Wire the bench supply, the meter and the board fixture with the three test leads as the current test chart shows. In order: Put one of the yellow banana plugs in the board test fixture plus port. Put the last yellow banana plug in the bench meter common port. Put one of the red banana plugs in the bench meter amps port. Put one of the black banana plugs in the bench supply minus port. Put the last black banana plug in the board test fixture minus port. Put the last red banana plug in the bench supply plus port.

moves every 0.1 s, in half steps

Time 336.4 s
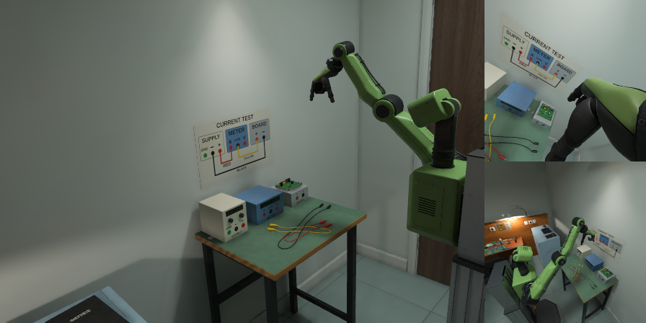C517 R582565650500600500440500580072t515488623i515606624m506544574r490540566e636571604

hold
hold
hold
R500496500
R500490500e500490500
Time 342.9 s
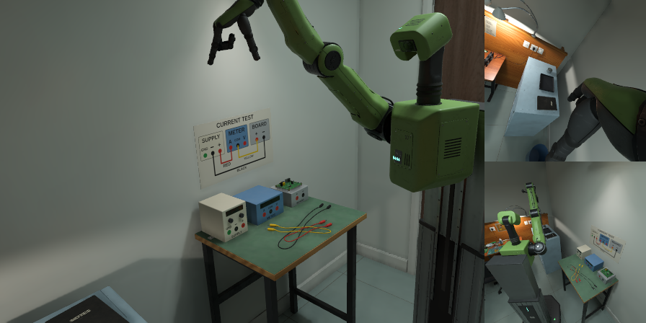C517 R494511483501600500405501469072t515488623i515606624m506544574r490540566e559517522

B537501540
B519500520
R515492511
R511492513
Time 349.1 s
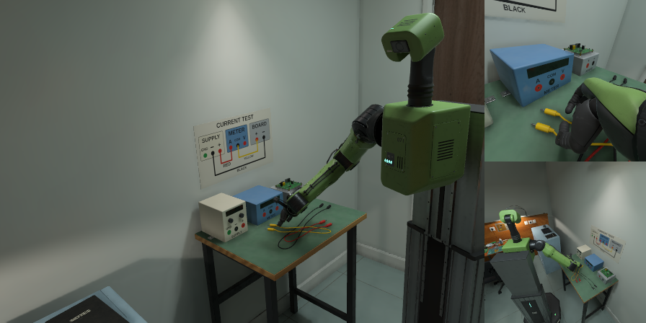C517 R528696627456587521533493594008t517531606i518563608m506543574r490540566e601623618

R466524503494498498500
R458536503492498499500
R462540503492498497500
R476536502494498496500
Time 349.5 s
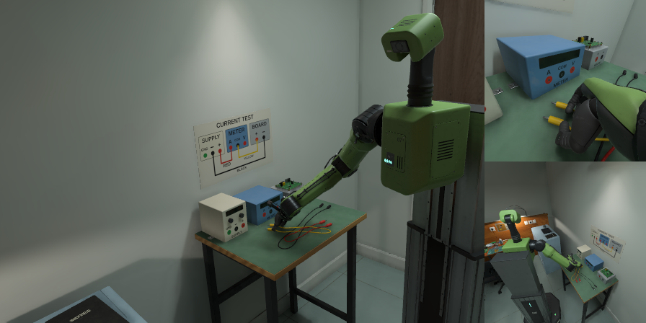C517 R521703628457589517531497595008t517531606i518563608m506543574r490540566e597629613

R490528501494498498500
R498516500
hold
hold
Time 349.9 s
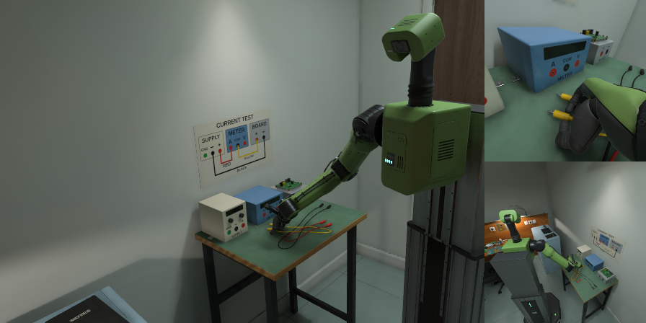C517 R520707628457589514530500595008t518531606i518563608m506543574r490540566e596631611

R500500500t500504500i501496500
R500498500i501495500
Rt500504500
Ri500495500
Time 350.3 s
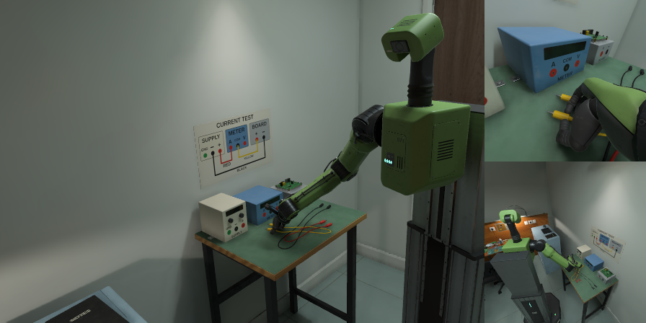C517 R519707628457589514530499595003t518534606i519559608m506543574r490540566e596631611

Rt500499499i500498499
R502496498t500503498i500495497m500500497r500500498
R504484498502500500500t501508496i502492495r500500497
R506466500506500500500t501509496m500500497r500500497
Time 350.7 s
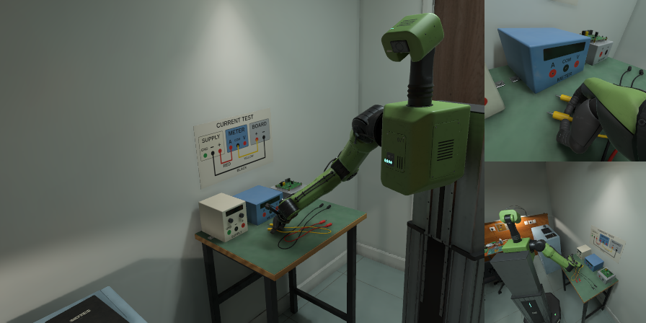C517 R520705628457589515530499595001t518534606i519557607m506544572r490540564e597631612

R515444509514504497500t501510496i502491496m500500497r500500497
R528430522522510494500m500500497r500500497
R546432551529514492500t501508496m500500497r500500497
R562444577535516489500t501509495m500500497r500501497
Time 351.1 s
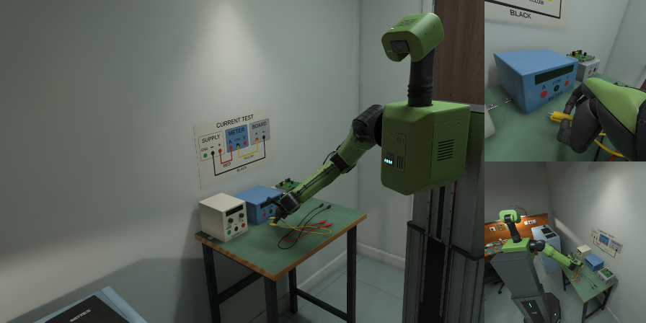C517 R526693633461587530535484592000t518535606i520557608m506544568r490540560e597623618

R572458595535518489500m500500497r500501497
R574468601533518489500m500500497
R576478604531516490500t501508496i500492495m500500497r500501498
R578488604527518488500t501506497i500493496
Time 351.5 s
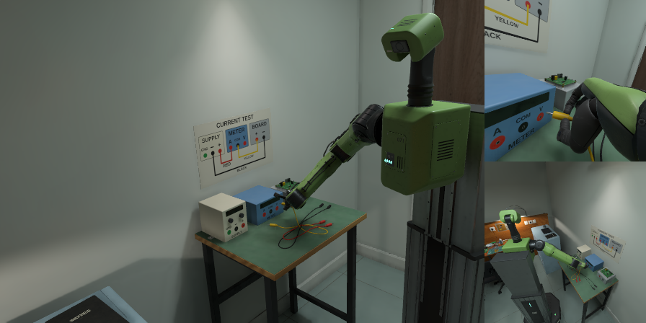C517 R541686654473580554543460581000t518535606i519557608m506544565r490542557e599614624

R580502604523520488500t501503499i500496498m500501498r500501499
R580514600517522491500t501504498r500501499
R573526591509522491500m500501499
R562536579503522492500t500506497i501495497
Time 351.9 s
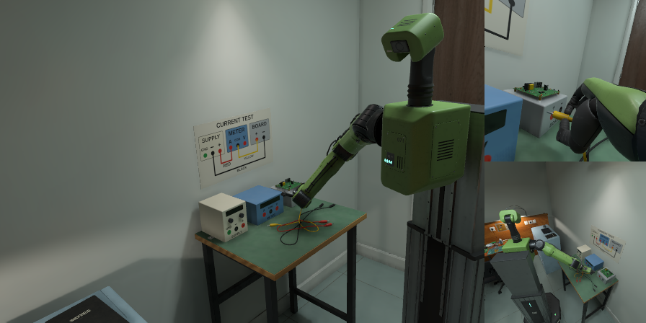C517 R558688675487574566551447568002t518534606i519557608m506545563r490543556e601614623

R545544561497520492500t500507497i501494497
R530544546493520492500t500508496i501493496
R514532525495520492500t501509496i502492496
R505516508498516494500t501510495i502491495
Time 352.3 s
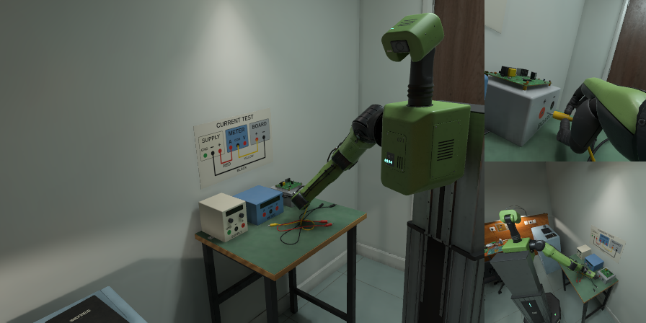C517 R566696686501576565557446562001t518535606i519557608m506545562r490543556e598623618

R498504500500510496500
R500500498t501508497i501491496
R500500498500500500500t500505498i500494497
Rt500504499i500495498
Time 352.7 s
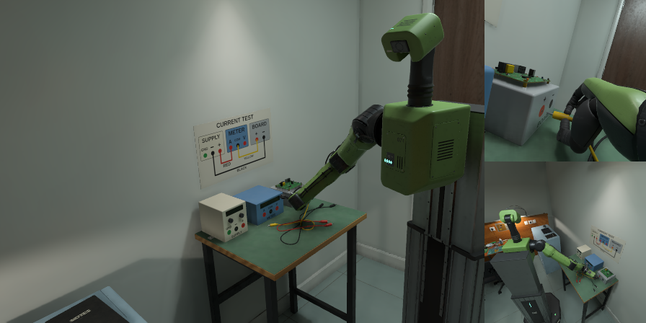C517 R566697686505576565559445559001t518535606i518557608m506545562r490543556e596625616

hold
Rt501505498
R496500502500502504500
R494502506503506510500
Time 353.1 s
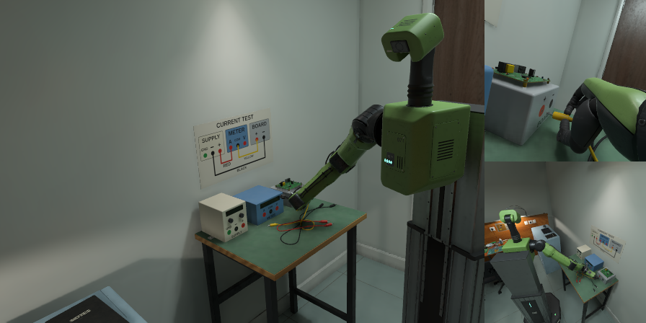C517 R565697686505576565560446559002t518534606i518557608m506545562r490543556e596625616

R492504507503508512500
R492502507501504508500
R492500507
R492498507500500502500
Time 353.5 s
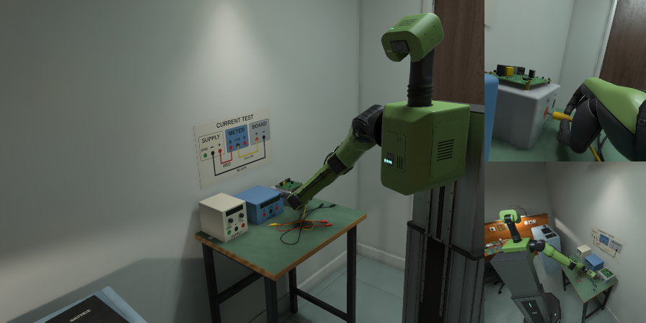C517 R564698687503576565565449557002t518534606i518557608m506545562r490543556e594626615

R492498507
R494500506500500502500
R494500504i501495497
Rt501506497i501494496
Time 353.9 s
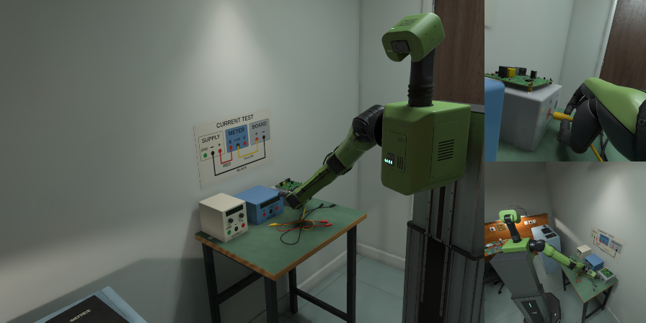C517 R563697688502576565565450556002t517534606i518557608m506545562r490543556e593626615

Rt501508497i501493496
Rt501508496i501492496
Rt502509496i502491495
R494500504498500500500t503515492i503486491m500500501r500500501
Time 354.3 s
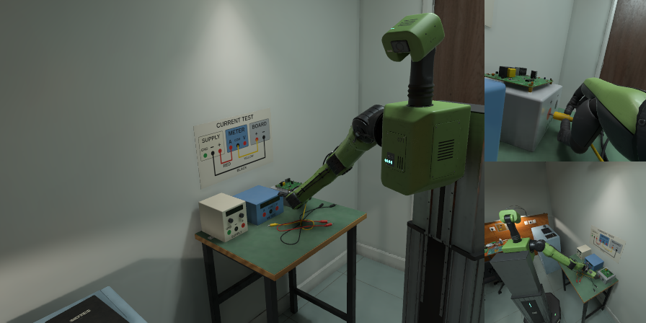C517 R563697688502576565565450556001t517535606i518557608m506545562r490543556e593626615

R491500509t504521488i505481487
R489500509t503521487i504480486
R489500509498500502500t504521487
R489500509m500500499r500500499
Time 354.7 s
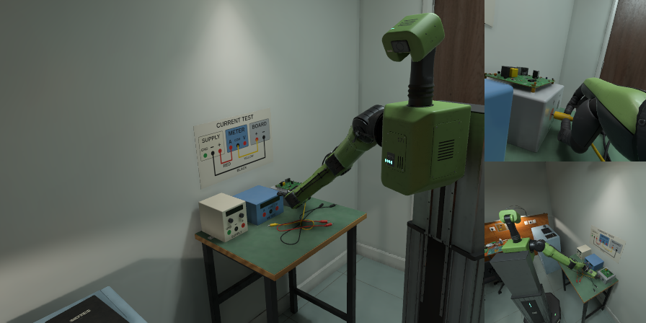C517 R562698689502576565566451557000t516536605i519557608m506545563r490543556e591626614

R487500509
R483500511498498502500
R481500514496498502500
R481500514
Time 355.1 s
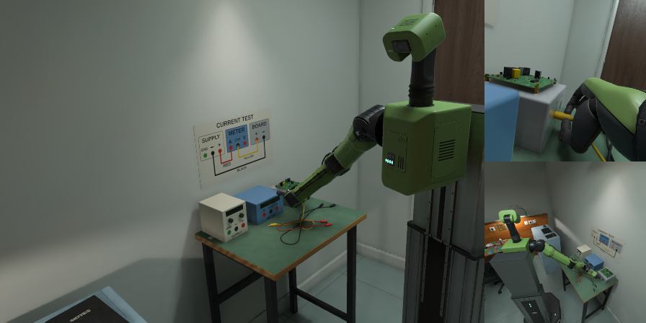C517 R561698690501577564566452557000t516536605i519557608m506545562r490543555e590627614

R483500511498500502500
hold
hold
hold
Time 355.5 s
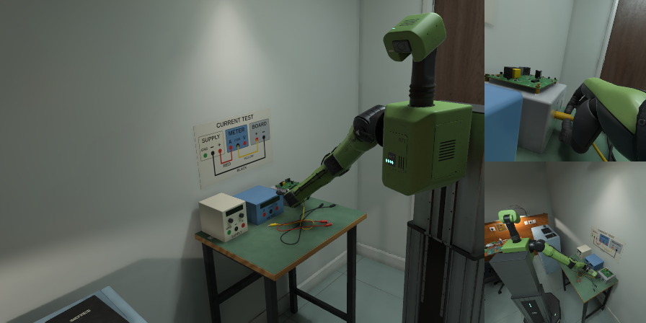C517 R561698690500577563567453557000t515536605i519557608m506545562r490543555e589627614

R494500504500498498500t502511495i502488494
R502500498502498496500t501500500i500499500
R504500498t500498500i500501500
R502500498t500497501i500502500
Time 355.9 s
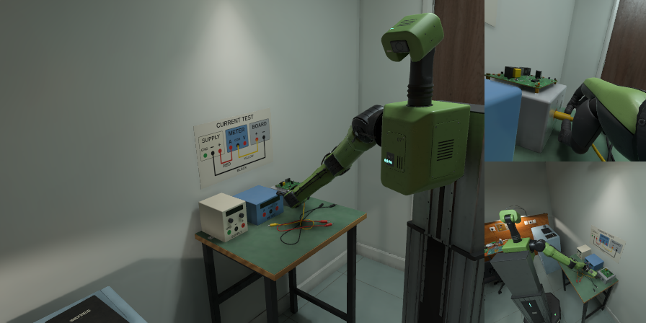C517 R561698690501577564566451557003t516534605i518559608m506545562r490543555e591626614

Rt500496501i500503500
Rt500497500
Rt500499499i500502499
R502498498i500502499m500499504r500499503
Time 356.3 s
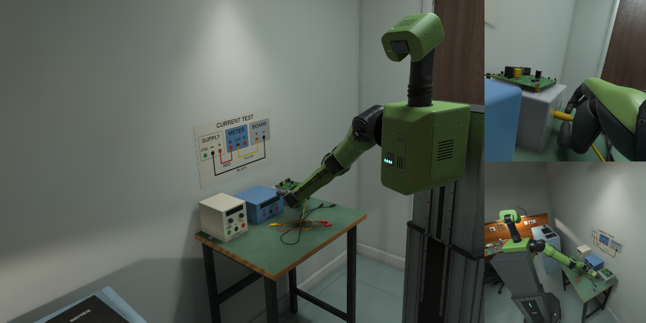C517 R561698690501577564566451557007t516531605i518562608m506545563r490543556e591626614

R505492490504500500500t501500501m500498507r500497506
R506482477508498497500m500498507r500497507
R505472465508486495500m500500506r500499506
R499462458506472496500t501499500m500501505r500500504
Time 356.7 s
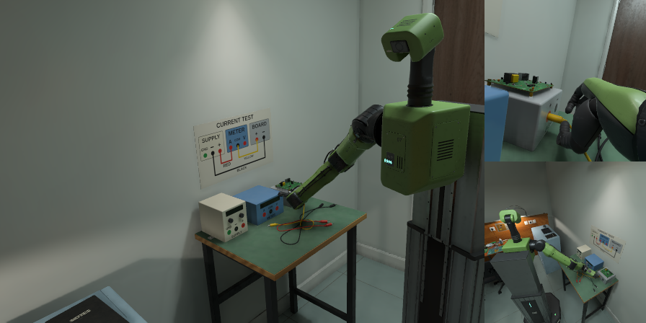C517 R562694685498574567561447559007t516531607i518563607m506543571r490540564e595624617

R480452445502458496500r500500503
R458446429496450496500
R439454414490448497500
R431464409486450497500
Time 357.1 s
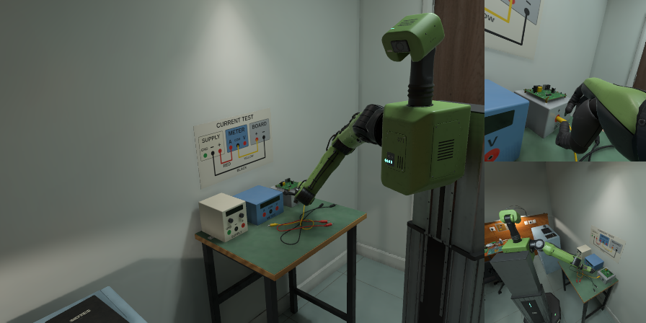C517 R552684670478576561536449578008t517530606i518563607m506544574r490540566e601608627

R427474407484452497500
R429480407482454497500
R435484415484460497500
R442486424486466497500
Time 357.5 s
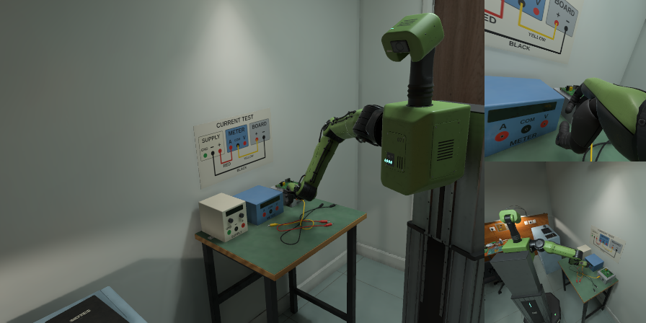C517 R537680651464583542509458590008t517530606i518563607m506544574r490540566e593595631

R451490436488472497500
R462492447490476499500m500500501
R473494462492482499500
R480496471494486498500
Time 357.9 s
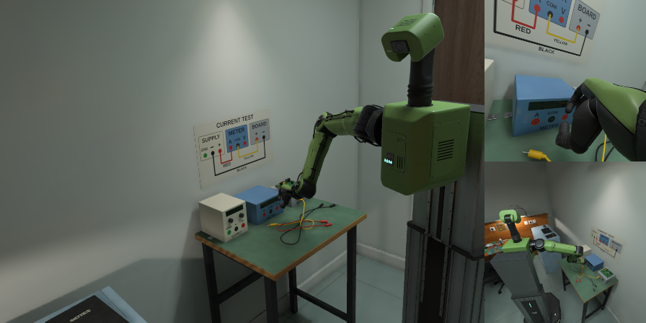C517 R530678641459586530494464593008t517530606i518563607m506544574r490540566e585590631

R489498485
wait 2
R500500500
hold
R500498500
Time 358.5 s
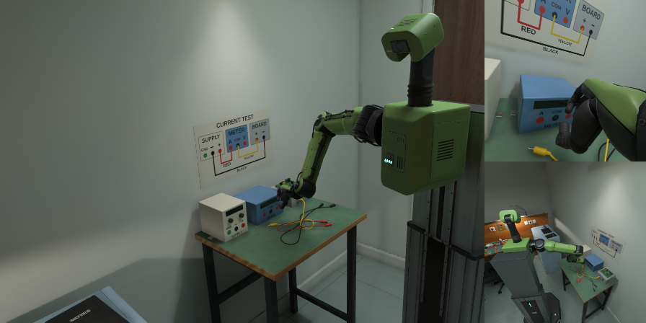C517 R529678639459586529492465593008t517530606i518563607m506544574r490540566e584589631

R500490500e498488500
R500474500e500474500
R500462500e500462500
R500462500e500462500
